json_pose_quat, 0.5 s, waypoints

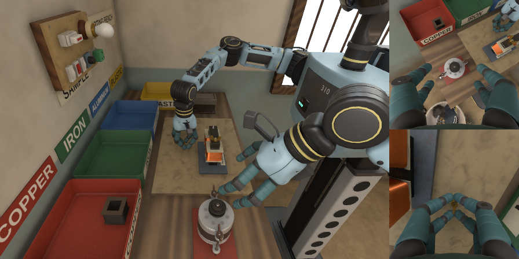R 519 -65 50, -3 -1 -100, 98 21 -3, 0, tips 19 -8 131, 19 6 131, -19 8 130, -19 -8 130. L 418 289 250, 45 -29 -85, -53 -85 1, 80, tips 19 48 131, 19 -48 131, -19 -48 131, -19 48 131. Base. Camera 535 562 564, -7 -81 -58, -100 5 4
{"right": {"position": [0.519, -0.065, 0.050], "rotation": [0.009, -0.628, -0.778, 0.014], "gripper": 0.000, "thumb": [0.019, -0.008, 0.131], "index": [0.019, 0.006, 0.131], "middle": [-0.019, 0.008, 0.130], "ring": [-0.019, -0.008, 0.130]}, "left": {"position": [0.418, 0.289, 0.250], "rotation": [0.080, 0.925, -0.262, 0.265], "gripper": 0.080, "thumb": [0.019, 0.048, 0.131], "index": [0.019, -0.048, 0.131], "middle": [-0.019, -0.048, 0.131], "ring": [-0.019, 0.048, 0.131]}, "base": [0.000, 0.000, 0.000]}

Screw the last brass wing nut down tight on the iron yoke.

{"right": {"position": [0.522, -0.064, 0.037], "rotation": [-0.001, -0.628, -0.778, -0.003], "thumb": [0.019, -0.001, 0.127], "index": [0.019, -0.005, 0.125], "middle": [-0.019, -0.002, 0.126], "ring": [-0.019, 0.003, 0.125]}, "left": {"position": [0.418, 0.290, 0.250], "thumb": [0.019, 0.049, 0.131], "middle": [-0.019, -0.049, 0.131]}}
